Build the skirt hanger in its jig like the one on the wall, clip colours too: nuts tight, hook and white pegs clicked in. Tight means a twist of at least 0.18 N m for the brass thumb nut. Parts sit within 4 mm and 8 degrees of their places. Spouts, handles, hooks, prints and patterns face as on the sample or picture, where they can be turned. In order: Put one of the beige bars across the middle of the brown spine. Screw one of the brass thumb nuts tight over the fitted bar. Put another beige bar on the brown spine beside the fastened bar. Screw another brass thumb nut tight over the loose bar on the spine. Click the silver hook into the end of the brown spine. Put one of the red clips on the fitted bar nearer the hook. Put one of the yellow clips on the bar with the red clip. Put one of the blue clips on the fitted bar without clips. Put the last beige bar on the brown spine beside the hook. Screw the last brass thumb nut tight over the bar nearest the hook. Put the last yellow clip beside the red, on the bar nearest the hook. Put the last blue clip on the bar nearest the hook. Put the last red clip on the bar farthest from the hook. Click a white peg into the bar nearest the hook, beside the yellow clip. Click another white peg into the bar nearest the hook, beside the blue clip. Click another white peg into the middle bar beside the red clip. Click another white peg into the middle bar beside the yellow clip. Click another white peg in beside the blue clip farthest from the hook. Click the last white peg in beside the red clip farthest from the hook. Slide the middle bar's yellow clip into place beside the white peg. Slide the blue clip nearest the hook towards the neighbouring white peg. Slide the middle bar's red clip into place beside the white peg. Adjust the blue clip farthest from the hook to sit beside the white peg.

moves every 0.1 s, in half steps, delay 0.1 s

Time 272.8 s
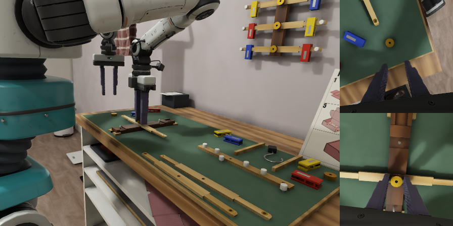C514 R477565466500600500563500422033e517468409 L435548518499600500408500461038e361466517

R500500500500390500500
R500500500500390500500
R500500500500390500500e503504497
R500500500500390500500
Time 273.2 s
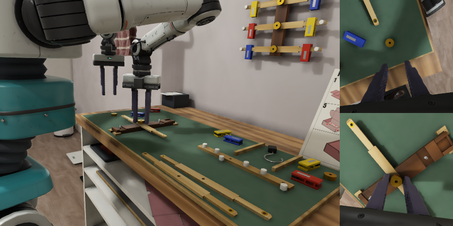C514 R477565466500600500600500494033e519472409 L435548518499600500408500461038e361466517

R499500499500390500500
R500500500500392500500
R500500500500392500500
R500500500500390500500
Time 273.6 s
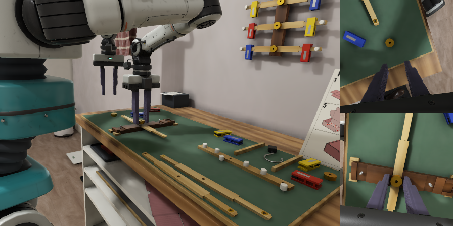C514 R477564466500600500571500570033e519473408 L435548518499600500408500461038e361466517

R500500500500390500500e501502499
R500502500500392500500
R500500500500392500500
R501500499500390500500
